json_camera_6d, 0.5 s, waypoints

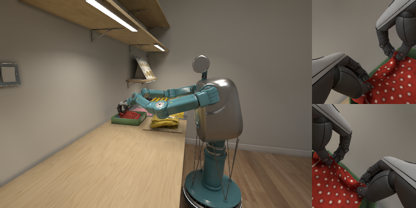R -262 49 1393, -34 93 8, -94 -34 -5, 1, tips 15 42 123, 21 57 125, 4 58 125. L -283 72 1296, -27 85 45, 88 41 -25, 2, tips 16 -41 123, 21 -58 124, 4 -59 124. Base. Camera 1220, 1 -98 -22
{"right": {"position": [-0.262, 0.049, 1.393], "rotation": [0.016, 0.094, -0.995, -0.938, -0.342, -0.048], "gripper": 0.001, "thumb": [0.015, 0.042, 0.123], "index": [0.021, 0.057, 0.125], "middle": [0.004, 0.058, 0.125]}, "left": {"position": [-0.283, 0.072, 1.296], "rotation": [0.401, -0.329, 0.855, 0.876, 0.410, -0.253], "gripper": 0.002, "thumb": [0.016, -0.041, 0.123], "index": [0.021, -0.058, 0.124], "middle": [0.004, -0.059, 0.124]}, "base": [0.000, 0.000, 0.000]}

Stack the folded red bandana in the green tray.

{"right": {"position": [-0.282, 0.071, 1.402], "rotation": [0.006, 0.088, -0.996, -0.942, -0.334, -0.035], "gripper": 0.000, "thumb": [0.017, 0.050, 0.120], "index": [0.021, 0.051, 0.122], "middle": [0.005, 0.055, 0.123]}, "left": {"position": [-0.302, 0.093, 1.305], "rotation": [0.401, -0.324, 0.857, 0.878, 0.403, -0.258], "gripper": 0.000, "thumb": [0.016, -0.048, 0.120], "index": [0.021, -0.053, 0.122], "middle": [0.004, -0.057, 0.124]}, "base": [0.000, 0.000, 0.000]}
